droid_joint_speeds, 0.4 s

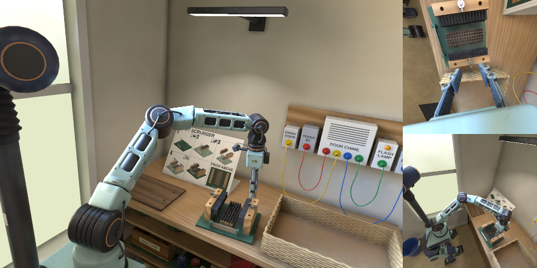R joints -5 50 -71 74 49 80 22, 537 -319 964, 11 -7 -99, 99 13 10, 50. Torso joints 242. Base. Camera -382 -436 1481, 88 35 -32, 39 -92 8

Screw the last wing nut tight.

[-0.63, -0.52, -0.31, 0.81, -0.13, -0.58, -0.59, 0.64, -0.002, 0.000, 0.000, 0.000]
